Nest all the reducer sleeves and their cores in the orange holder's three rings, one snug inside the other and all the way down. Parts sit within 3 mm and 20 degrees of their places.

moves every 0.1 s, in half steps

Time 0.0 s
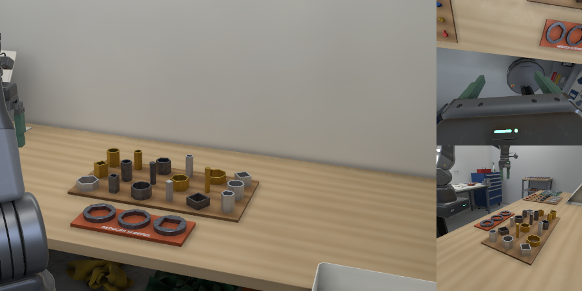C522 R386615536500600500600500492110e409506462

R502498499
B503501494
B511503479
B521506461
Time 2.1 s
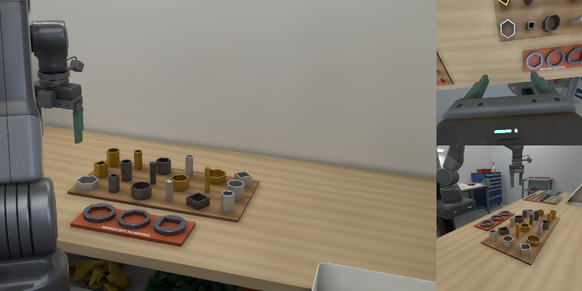C522 R413624567500600499595500469083e416511492

R532566580503508500479
R532566580500508500500
R528566574500508500500
R524566561502506499500
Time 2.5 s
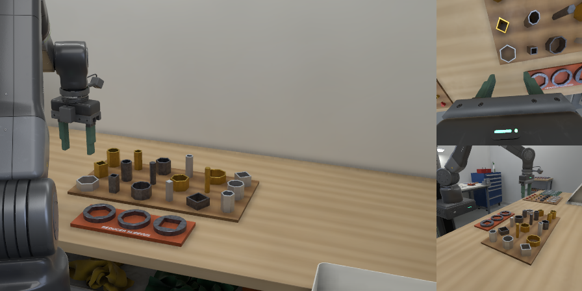C522 R420639584500600499593500463062e417524511

R516564540503504500500
R509564520
R503560508
R500552500
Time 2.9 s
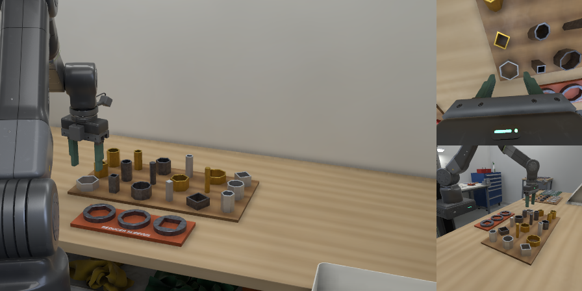C522 R422651590500600500592500461062e417533521

R500534497
R500516497
R500506497
hold
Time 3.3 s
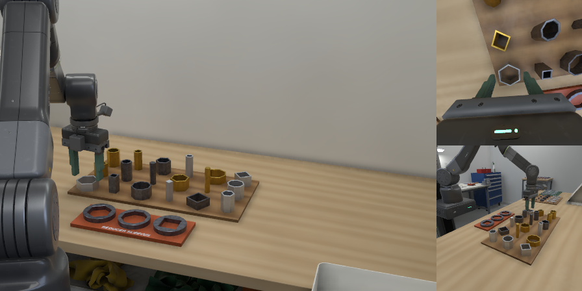C522 R422658590500600500592500461062e416535523

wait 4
R502496496
hold
hold
hold
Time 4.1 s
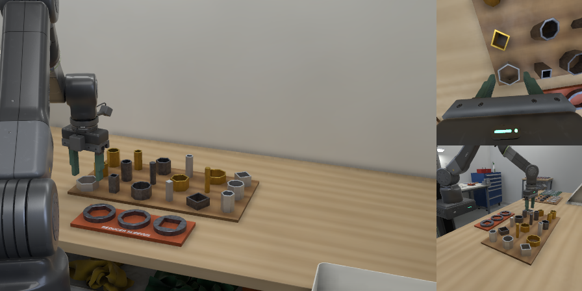C522 R422658590500600500592500461062e416535523

R502508499
R502518499
R502522499
R500520500500500500480
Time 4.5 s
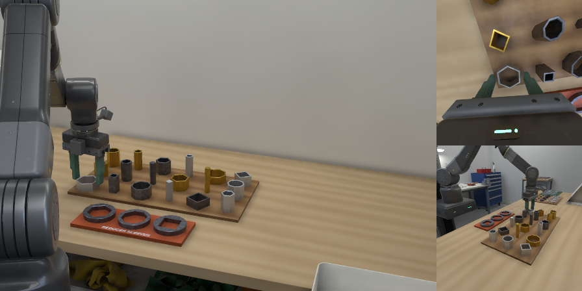C522 R422661590500600500592500461062e416537525

R500514497
R500506497
R500500497
hold
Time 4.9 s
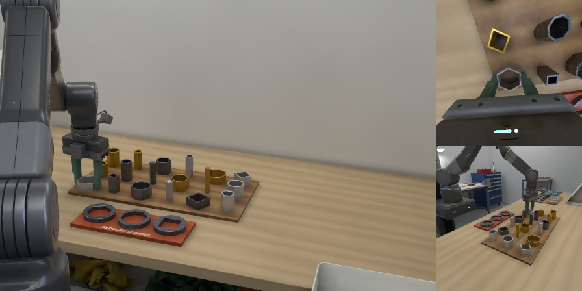C522 R422663590500600500592500461049e416538526

R502500499502500499490
hold
R500492497
R500478497
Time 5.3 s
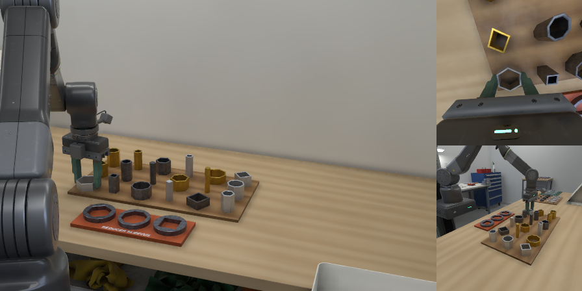C522 R422663590500600500592500461049e416538525

R505464487
R512458469500498500500
R524464444498496501500
R533482418498492501500
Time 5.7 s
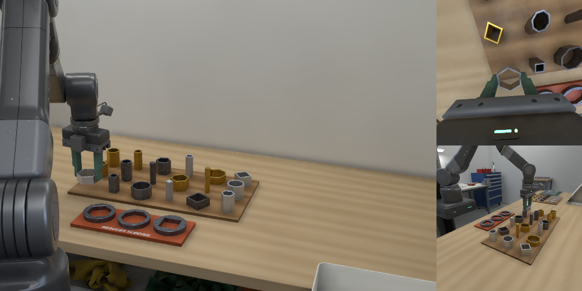C522 R424656584500600500593500463049e418531519

R538496402500492500500
R542498397500492500500
R540498401500492500500
R536502406500492500500
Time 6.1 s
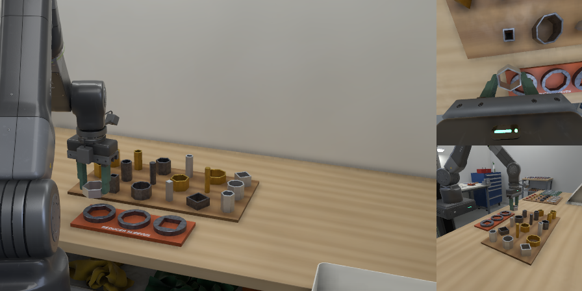C522 R433655563500600501595501469049e422522510

R530510425499494498500
R518516453499496498500
R509516479
hold
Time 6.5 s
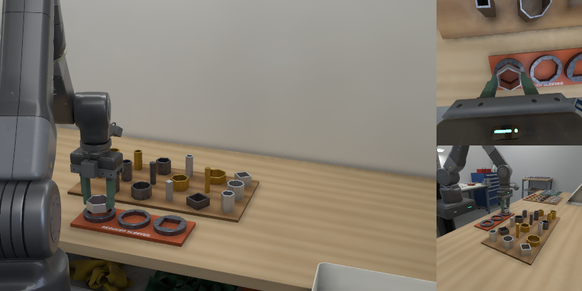C522 R437658553500600500596500472049e424520507

hold
hold
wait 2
R499500498
R499504498
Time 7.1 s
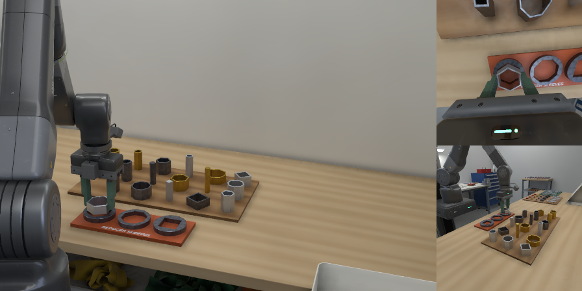C522 R437659552500600500596500472049e424520507

R499506498
R499506498
R500510497
R500512497
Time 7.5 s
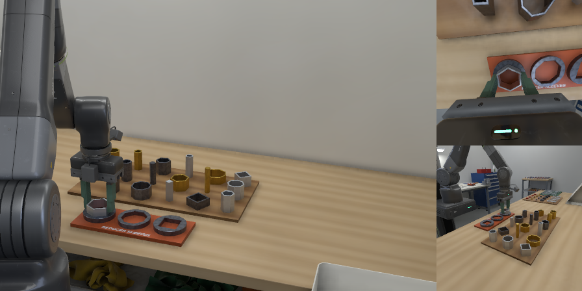C522 R437660553500600500596500472049e424521509

R500514497
R500518497
R500518497
R500516497
R500516497
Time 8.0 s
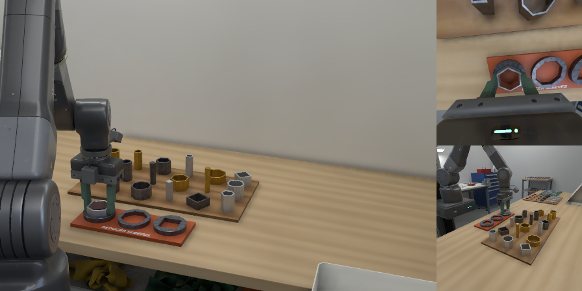C522 R437662552500600501596500472049e424522510

hold
hold
R500506497500500500510
R500498497500500500513
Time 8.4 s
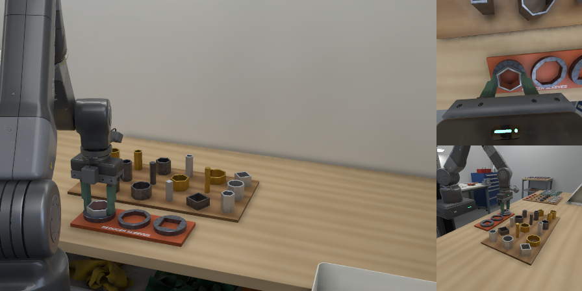C522 R437662552500600500596500472049e424522510

R500496497
hold
hold
R500496497
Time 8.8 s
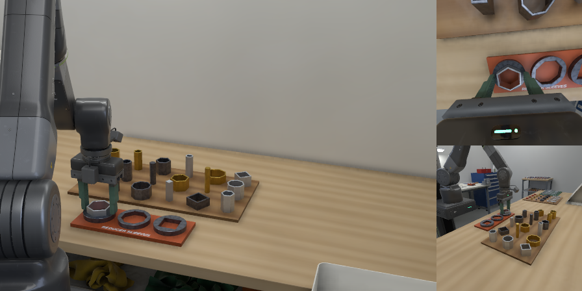C522 R437661552500600500596500472062e424521509

R503484500
R509468506500500500493
R529446524
R550434543
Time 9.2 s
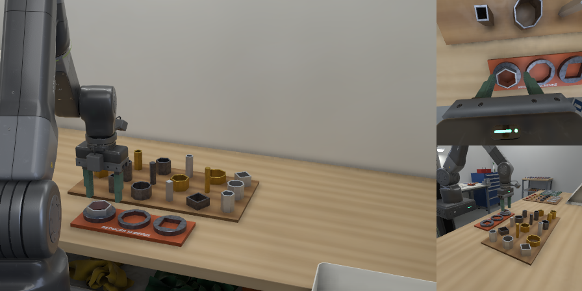C522 R439655555500600500596500472062e426519506

R567450560500502500500
R579476569500504500500
R583494576500504500500
R583500576
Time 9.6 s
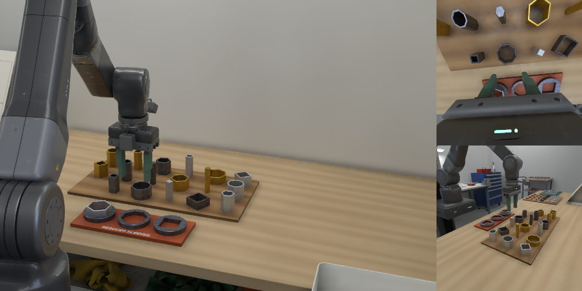C522 R458648571499600500595500470055e434522510

R585500575502502499500
R584498573502504499500
R580498571
R573504566500502500500
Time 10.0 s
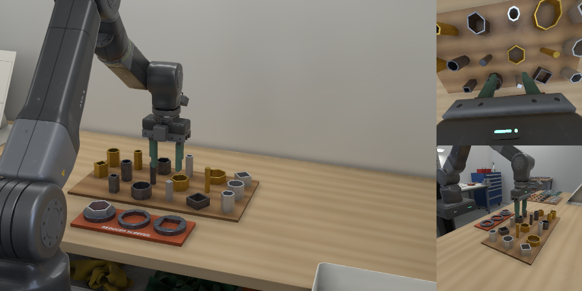C522 R473648585500600500595500468055e444531519

R554518548500502500500
R531532527
R511532512
R502526503
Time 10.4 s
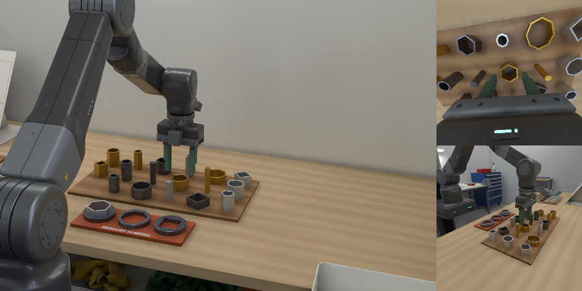C522 R481654593499600500594500467055e449540526

R499514498
hold
hold
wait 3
R499508498
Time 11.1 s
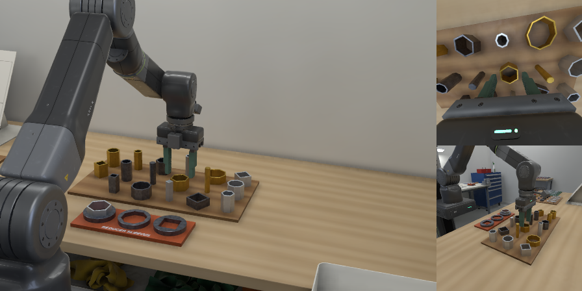C522 R481656593500600500594500467055e449541526

R499518498
R499524498
R499522498500500500480
R500514497
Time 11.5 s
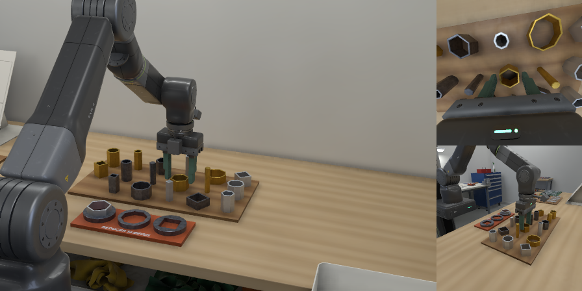C522 R481660593500600500594500467055e449543528

R502506499
hold
R499500498
R499500498502500499489
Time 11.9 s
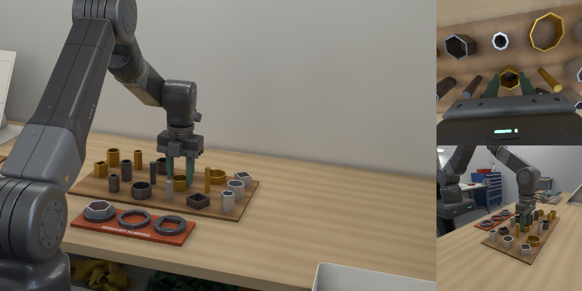C522 R481661593500600500594500467042e449544529

hold
R499496498
R499486498
R497470495
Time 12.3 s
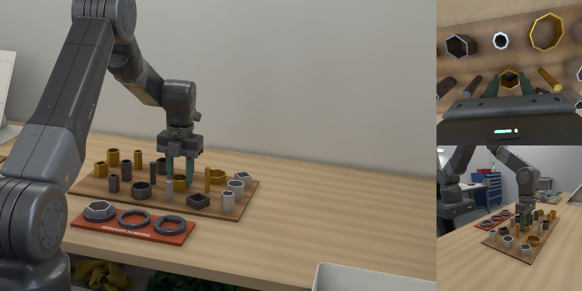C522 R481661593500600500594500467042e449543528

R484442484
R468422469
R447426449500498500500
R431446434
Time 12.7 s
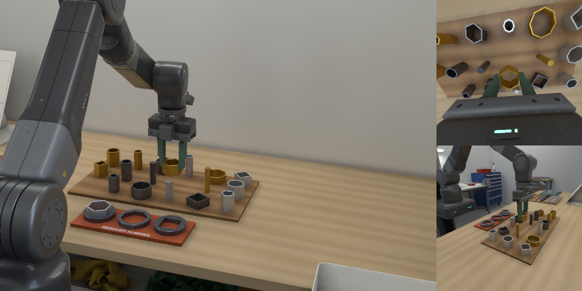C522 R475647587500600501595500468042e444531519

R422472428498498501500
R418490426498496501500
R420498425
R420498425500498500500
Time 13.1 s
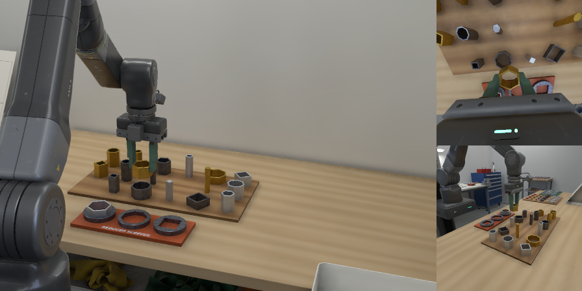C522 R458644571500600500595500470042e435521508

R418500423500498500500
R422508425
R432526435498498501500
R446542448
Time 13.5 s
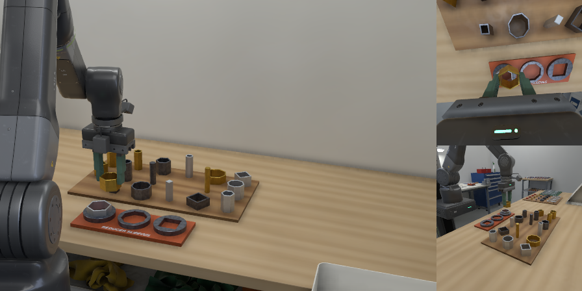C522 R443645558500600500596500471042e427515500

R467540467501498502500
R485526486
R497512495
hold
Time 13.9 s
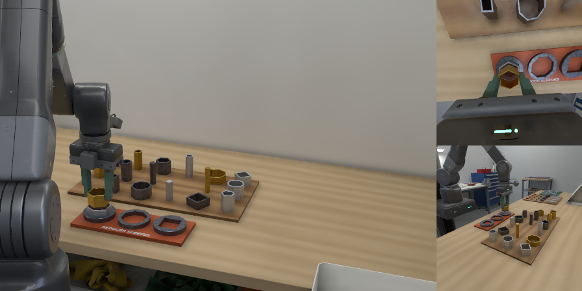C522 R437653552500600501596501472042e424517503

hold
hold
R502500499
R502502499
R500506500
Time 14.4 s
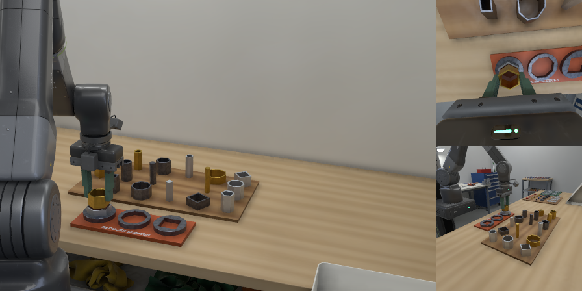C522 R437653552500600501596501472042e424517503

R499508498
R500510497
R500512497
R500520497
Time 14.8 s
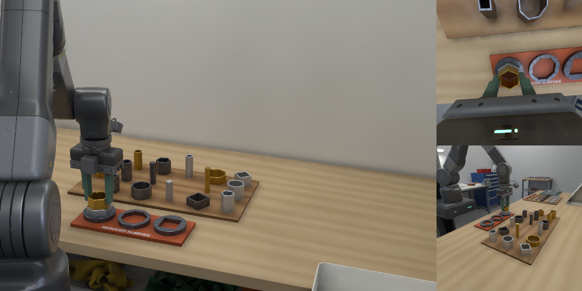C522 R437655552500600501596501472042e424518505

R500526497
R500528497
R500528497
R500524497
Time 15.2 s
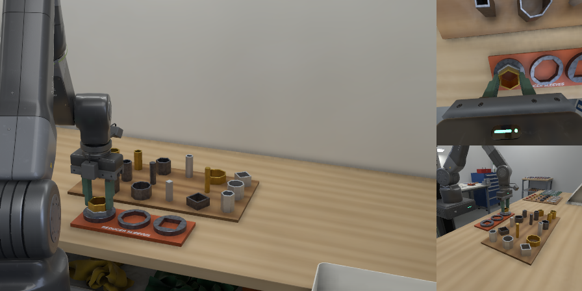C522 R437658552500600501596501472042e424520507

R500520497
hold
R500516497
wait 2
R500506497498500501510
R500498497498500501513
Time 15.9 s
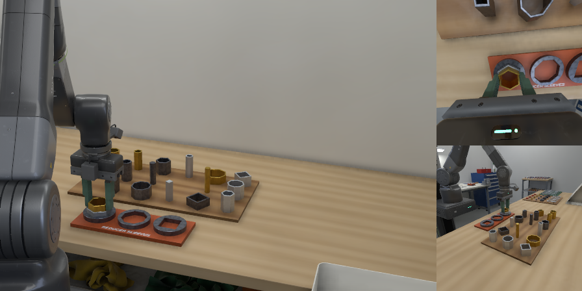C522 R437659552500600501596500472042e424520508

R500496497
hold
hold
R502496499
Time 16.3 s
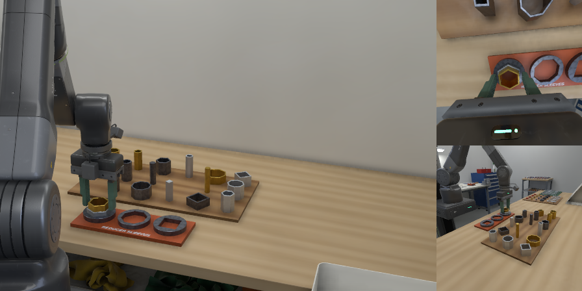C522 R437659552499600500596501472055e424520507

R501484502
R504468509
R516448530500504500500
R529438555500508500493
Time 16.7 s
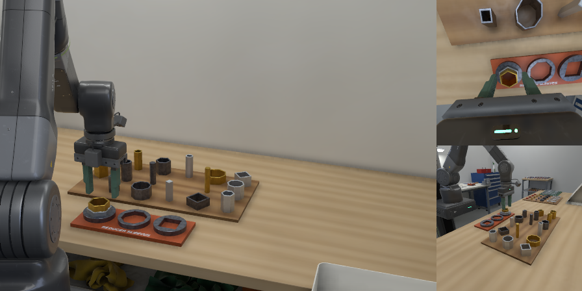C522 R438652555499600500596501471055e425518504

R541452579500510500500
R547478594500512500500
R549496600500514500500
R549500600500514500500
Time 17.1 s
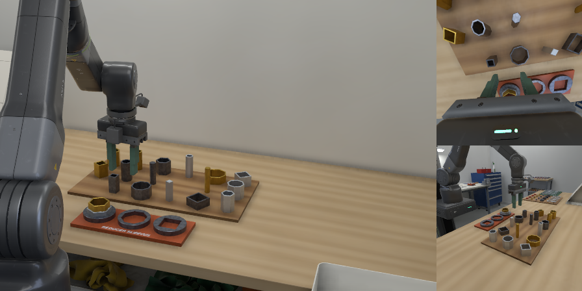C522 R448646575499600500593501462048e430522511

R551498599502512499500
R551498599502512499500
R551498599502514499500
R549500597500514500500
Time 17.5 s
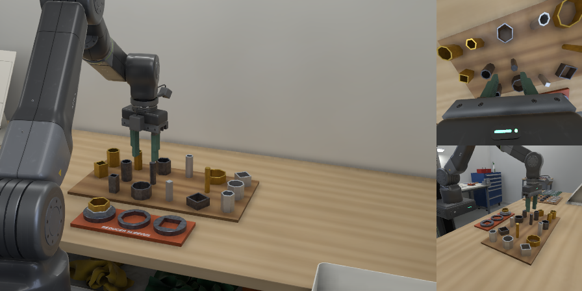C522 R460646599500600500588500452048e436535523

R547500594500512500500
R542504588502512499500
R531516561502508499500
R518532536502504499500
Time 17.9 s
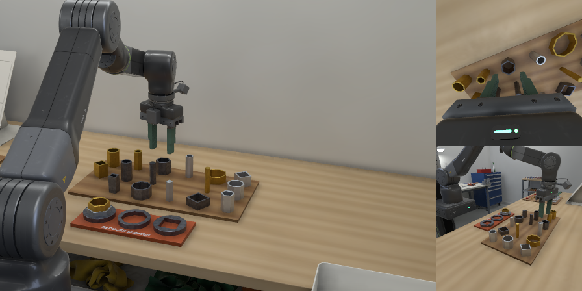C522 R468649615500600499584500446048e441550534

R506532515
R502526503
R500514497
hold
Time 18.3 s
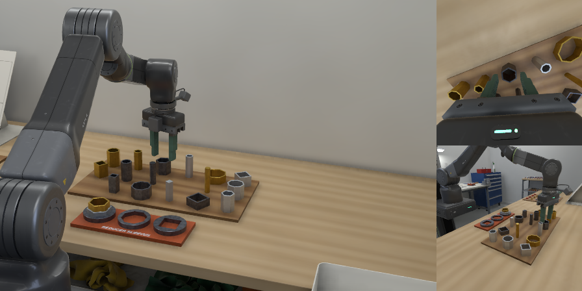C522 R469654616500600500584500446048e441555537

R499498498
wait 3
R500508497
R500518497
R499522498
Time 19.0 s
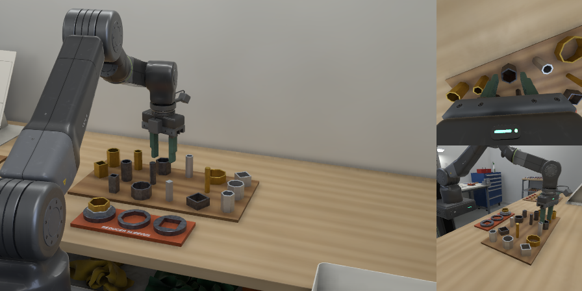C522 R469656616500600500584500446048e441556538

R499520498501502502480
R499514498
R500508497500500500500
hold
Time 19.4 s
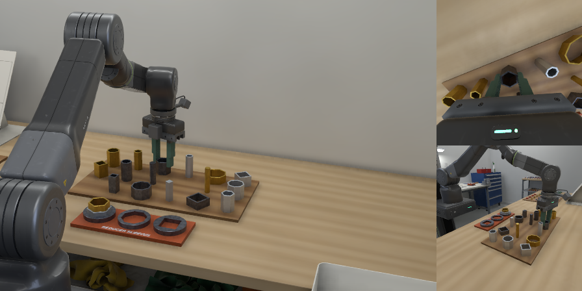C522 R469659616500600500584501445035e442557538

hold
R500502497500500500490
hold
R500500497
R500490497
R500476497
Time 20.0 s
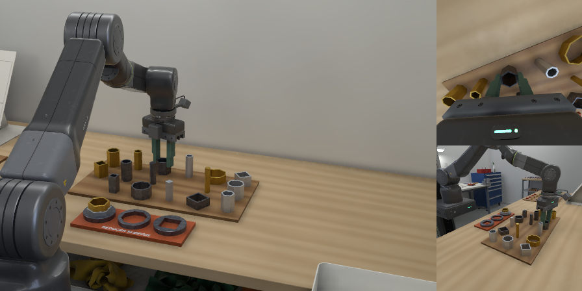C522 R469659616500600500584500446035e442557538

R497448492
R492426481500498500500
R481418459500494500500
R470426438500492500500
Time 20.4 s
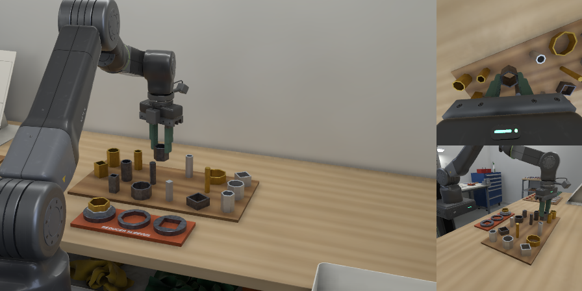C522 R467646612500600500585500447035e440547532

R461450420500490500500
R456476411500488500500
R456494406500488500500
R456496406498488501500
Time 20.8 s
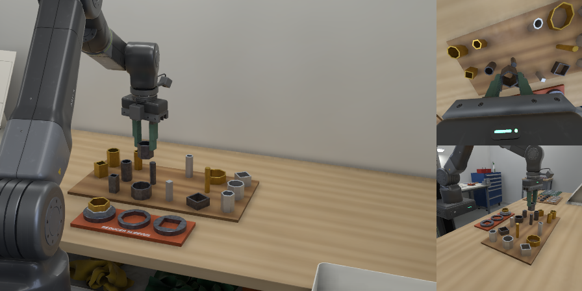C522 R458639594500600501589500454035e435530519

R456498406498488501500
R456498406500488500500
R454498408500490500500
R455498409500490500500
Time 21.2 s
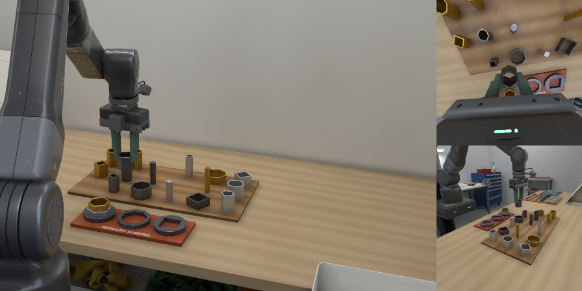C522 R448639575500600501593500462035e430519507

R457504408498488501500
R458510410498488501500
R464528425500490500500
R471542442499492498500
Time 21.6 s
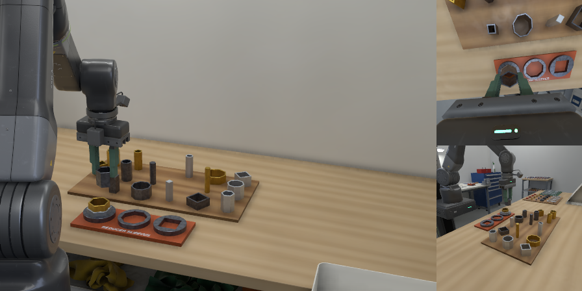C522 R440641558500600501595501469035e426513497

R485538464
R494524485
hold
R500502497
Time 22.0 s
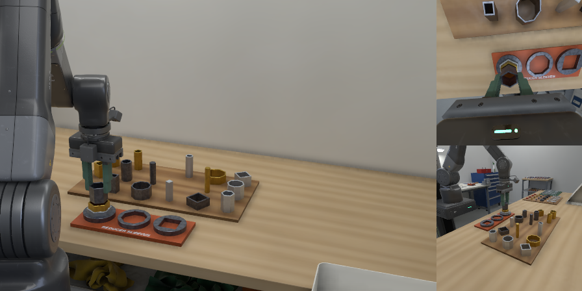C522 R437648552500600500596500472035e424514499

hold
hold
R502496499
R499494498
R499496498
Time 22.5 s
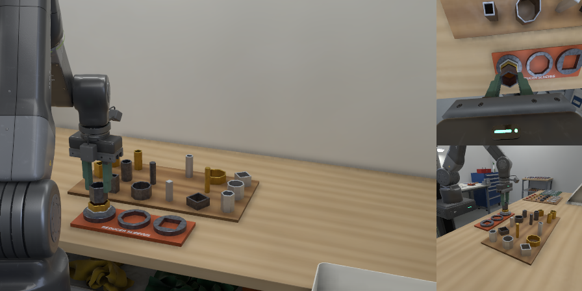C522 R437648552500600500596500471035e424514499

R500500497
R502506499
R500508497
R500510497
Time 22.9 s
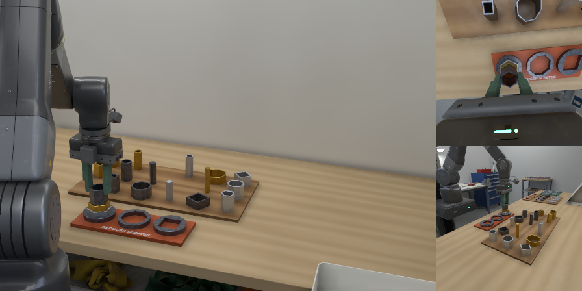C522 R437649552500600500596500471035e424515500

R500514497
R500520497
R500528497
R500534497
